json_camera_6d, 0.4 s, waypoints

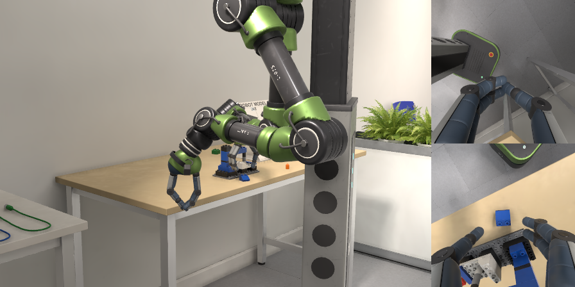R 114 89 2190, 0 98 18, -88 8 -46, 65, tips 0 -42 145, 12 40 146, -12 41 147. L -84 167 1507, 0 98 17, -100 1 -5, 0, tips 0 6 144, 12 -3 146, -12 -3 146. Base. Camera 1310, 0 -98 -17
{"right": {"position": [0.114, 0.089, 2.190], "rotation": [0.470, 0.154, -0.869, -0.883, 0.083, -0.462], "gripper": 0.065, "thumb": [0.000, -0.042, 0.145], "index": [0.012, 0.040, 0.146], "middle": [-0.012, 0.041, 0.147]}, "left": {"position": [-0.084, 0.167, 1.507], "rotation": [0.048, 0.174, -0.984, -0.999, 0.006, -0.047], "gripper": 0.000, "thumb": [0.000, 0.006, 0.144], "index": [0.012, -0.003, 0.146], "middle": [-0.012, -0.003, 0.146]}, "base": [0.000, 0.000, 0.000]}

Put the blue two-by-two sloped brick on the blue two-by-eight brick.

{"right": {"position": [0.114, 0.107, 2.191], "rotation": [0.470, 0.155, -0.869, -0.883, 0.084, -0.462], "gripper": 0.056, "thumb": [0.000, -0.037, 0.145], "index": [0.012, 0.035, 0.146], "middle": [-0.012, 0.036, 0.147]}, "left": {"position": [-0.084, 0.168, 1.507], "rotation": [0.047, 0.174, -0.984, -0.999, 0.006, -0.047], "gripper": 0.000, "thumb": [0.000, 0.006, 0.144], "index": [0.012, -0.001, 0.145], "middle": [-0.012, -0.001, 0.145]}, "base": [0.000, 0.000, 0.000]}
